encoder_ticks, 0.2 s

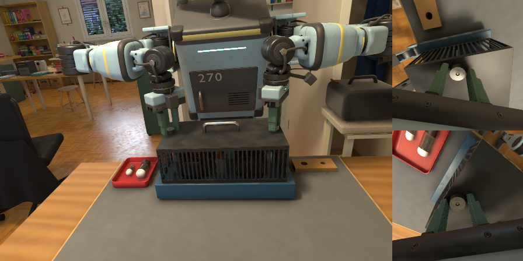R joints 121 44 -94 123 93 -88 33, 410 -164 385, 0 1 -100, -72 70 0, 34. L joints 119 41 -90 122 92 -90 -34, 411 148 386, 0 0 -100, 91 -42 0, 34. Torso joints 412. Base. Camera 1102 20 691, -90 -14 -41, -11 99 -9
3429,2548,982,3447,3109,1052,2425,34,3398,2513,1020,3436,3096,1023,1666,34,412,0,0,2048

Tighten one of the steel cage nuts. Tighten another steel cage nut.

3416,2547,994,3445,3106,1043,2083,34,3395,2512,1020,3435,3094,1022,2006,34,413,0,0,2048
